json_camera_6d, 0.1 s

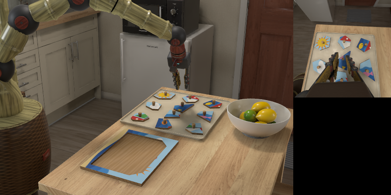R 162 -62 1766, 15 68 72, 94 13 -32, 26. Base. Camera 743, 0 -92 -38
{"arm": {"position": [0.162, -0.062, 1.766], "rotation": [0.312, -0.725, 0.614, 0.938, 0.132, -0.321], "gripper": 0.026}, "base": [0.000, 0.000, 0.000]}

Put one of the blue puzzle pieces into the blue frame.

{"arm": {"position": [0.163, -0.046, 1.773], "rotation": [0.312, -0.725, 0.614, 0.938, 0.131, -0.322], "gripper": 0.026}, "base": [0.000, 0.000, 0.000]}
